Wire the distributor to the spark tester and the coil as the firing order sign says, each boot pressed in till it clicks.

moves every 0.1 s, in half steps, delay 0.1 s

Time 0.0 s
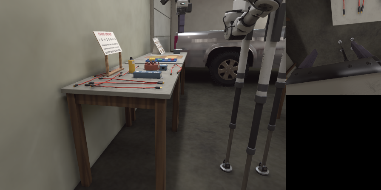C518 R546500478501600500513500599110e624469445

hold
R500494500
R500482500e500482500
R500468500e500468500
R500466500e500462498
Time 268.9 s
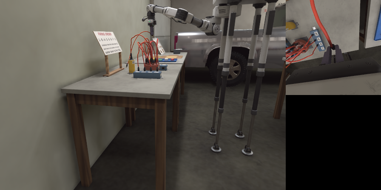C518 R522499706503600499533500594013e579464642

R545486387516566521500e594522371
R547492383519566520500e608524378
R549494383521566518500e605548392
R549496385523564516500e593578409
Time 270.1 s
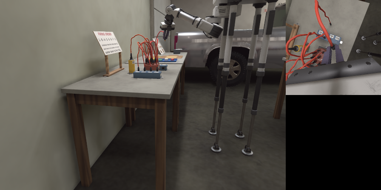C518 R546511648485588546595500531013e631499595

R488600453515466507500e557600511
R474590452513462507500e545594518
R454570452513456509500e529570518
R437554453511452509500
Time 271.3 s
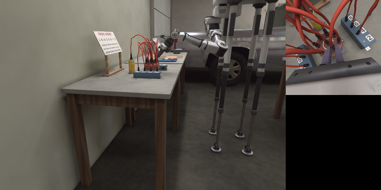C518 R528544628446574540560500580013e644530600

hold
R500498500
hold
R502502502
R506510506500500502500
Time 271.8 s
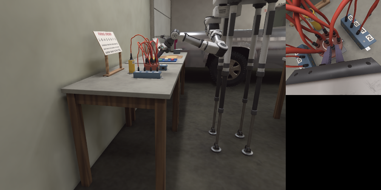C518 R528544628446574540560500580013e644531601

R507516509502500502500
R508516507502500502500
R504516502
R502514500
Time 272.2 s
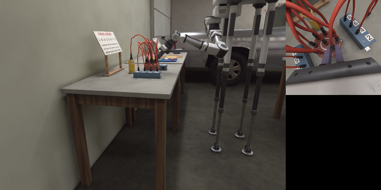C518 R529547629445573541560500580013e646533602

R500516500
R500518500e506504502
R500516500e504502500
R500514500
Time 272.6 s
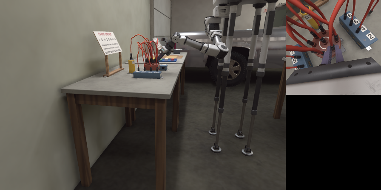C518 R529550629445573541560500580013e647535603

hold
hold
R500518500
R498528502498500496500
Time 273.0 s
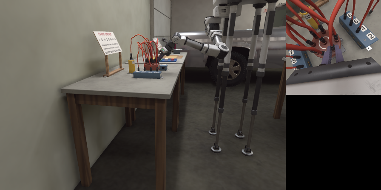C518 R529550629444572541560500580013e648535603

R498532502
R498536502497500492500
R496536502
R498528502
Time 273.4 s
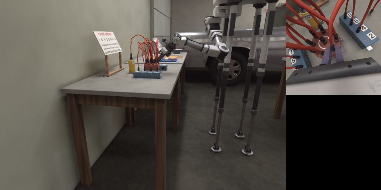C518 R529552629444572541560501580013e648537603

R498516500498500496500
R500506500
R500500500
R500498500500500498500
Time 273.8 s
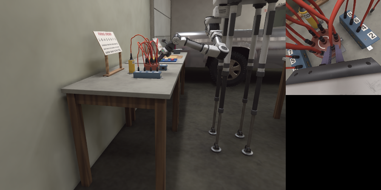C518 R529552629444572541560501580013e648537603

R500496500
hold
hold
R500496498500500500510
hold
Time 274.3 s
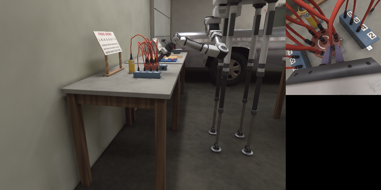C518 R529552629445573541560500580013e647536603

hold
hold
hold
hold
hold
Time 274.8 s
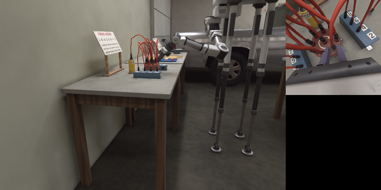C518 R529551629445573541560500580023e647536603

hold
hold
hold
R500502502
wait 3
R502498498
R506496494
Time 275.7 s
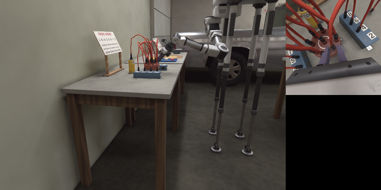C518 R529551629445573541560500580023e647536603

R513492491
R521488490500498500500
R531482494498492498500e529488492
R540476503496484494520
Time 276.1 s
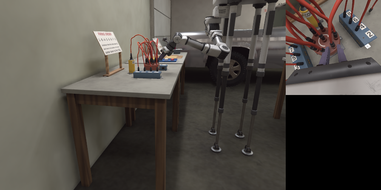C518 R532550628445573540559500581023e649536603

R546470524493472489500
R549468546491460483500
R549468568492450479500
R546470584492442475500
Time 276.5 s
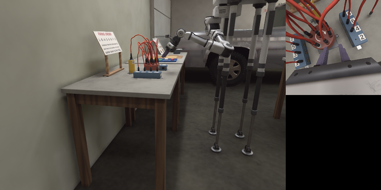C518 R542544634444579524540500592041e655532601

R539476595494438475500
R528482603498434476500e382448495
R516492608502432478500e359436505
R507502611503432482500e346410518
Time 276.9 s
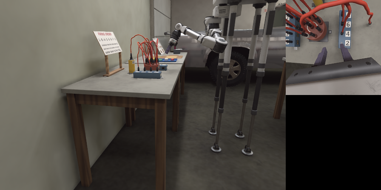C518 R549539653454589499497500600043e642523598

R499510614505432484500e341392536
R495514616507432485500e343388556
R491518616509430487500e354396575
R489520613509430489500e369406588
